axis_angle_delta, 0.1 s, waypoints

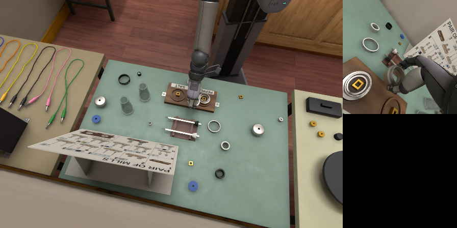R 478 -438 91, 0 0 -100, 93 -36 0, 49, tips 12 8 105, 20 70 105, 5 70 105, -8 31 50. Base. Camera 887 -607 897, -40 7 -91, 13 99 2

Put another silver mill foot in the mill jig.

position: -6.1 -4.8 -1.0; rotation: -0.05 0.05 -1.00 8.5; gripper: 3.5; thumb: 0.1 2.1 -0.3; index: -0.1 -1.2 -0.1; middle: 0.0 -1.1 -0.2; ring: 0.0 0.0 0.0
base: -0.1 0.0 0.0
